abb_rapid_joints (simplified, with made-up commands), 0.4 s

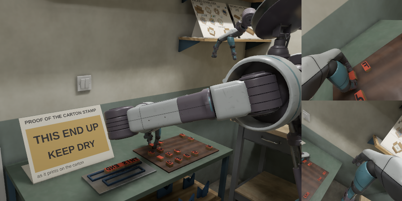R joints 21 116 18 121 100 -63 40, 561 -387 1368, 0 0 -100, 100 0 0, 119, tips 21 -14 152, 30 130 154, 6 130 155. L joints 86 34 -92 102 32 -67 76, 719 18 854, 0 0 -100, -100 9 0, 18, tips 21 -31 153, 23 -84 155, 9 -54 93. Torso joints 514. Base. Camera -314 978 1500, 72 -65 -26, -66 -75 4
T_ROB_R: MoveAbsJ [21.0,116.2,17.9,120.5,100.3,-63.2,39.9], v10, fine, tool0;
T_ROB_R: g_MoveTo 119.0;
T_ROB_R: Set_thumb [21.3,-13.6,151.9];
T_ROB_R: Set_index [29.9,129.6,153.6];
T_ROB_R: Set_middle [5.7,130.2,154.5];
T_ROB_L: MoveAbsJ [85.6,33.7,-91.8,102.1,32.2,-67.4,76.0], v10, fine, tool0;
T_ROB_L: g_MoveTo 18.2;
T_ROB_L: Set_thumb [21.3,-30.7,153.1];
T_ROB_L: Set_index [22.6,-84.3,154.8];
T_ROB_L: Set_middle [8.9,-54.2,93.0];
Set_torso [514.0];
Set_base [0.0,0.0,0.0];

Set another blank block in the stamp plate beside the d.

T_ROB_L: MoveAbsJ [86.2,34.3,-91.4,103.0,32.9,-68.1,75.6], v20, fine, tool0;
T_ROB_L: g_MoveTo 1.2;
T_ROB_L: Set_thumb [22.3,-39.4,151.4];
T_ROB_L: Set_index [23.9,-75.1,153.2];
T_ROB_L: Set_middle [8.8,-53.2,89.0];
Set_base [-0.1,-0.2,0.0];
